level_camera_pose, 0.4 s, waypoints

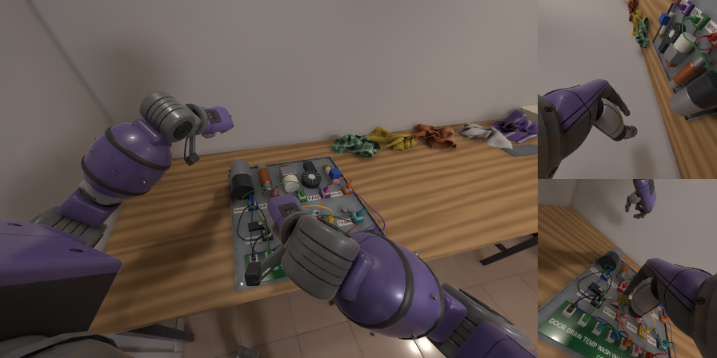R 25 384 215, 3 98 18, -24 -17 96, 4, tips 16 33 124, 17 59 125, 7 45 63, -10 43 56. L -161 294 484, -36 68 63, -83 7 -55, 13, tips 15 -27 125, 15 -67 125, 7 -43 74, -10 -40 66. Base. Head 18 46. Camera 1414, 0 72 70, 100 0 0
R506596304503598518476483596004t500500500i500500500m500500500r500500500 L460573371464568563417507445013t500500500i500500500m500500500r500500500 B500500500 E500500

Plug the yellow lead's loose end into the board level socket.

R535600310543588521476488596000t501505499i500495499r500499501 L460573371464568564416507446014r500500499 E499500
